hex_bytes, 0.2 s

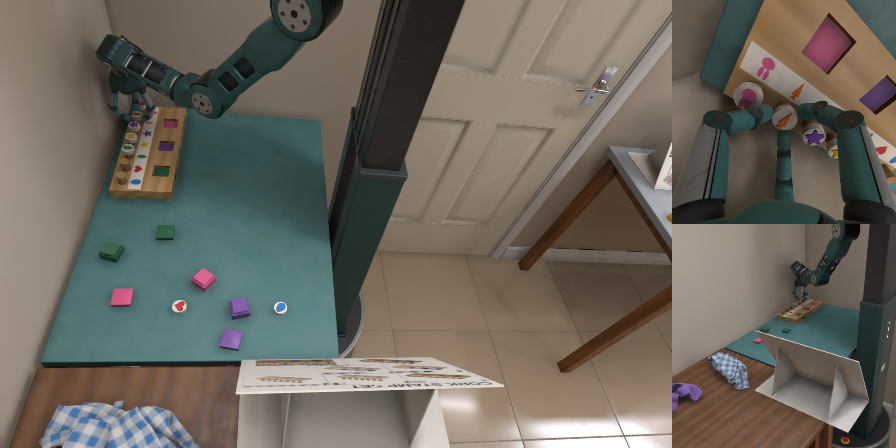R -440 856 1034, 0 100 0, 19 0 -98, 32, tips 0 -23 151, 23 13 151, -20 12 151. Base. Camera 919, 13 77 63, 99 -16 0

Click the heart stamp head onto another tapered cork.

8007FD7C6800800800BF28007EE801800800800800800800800800800
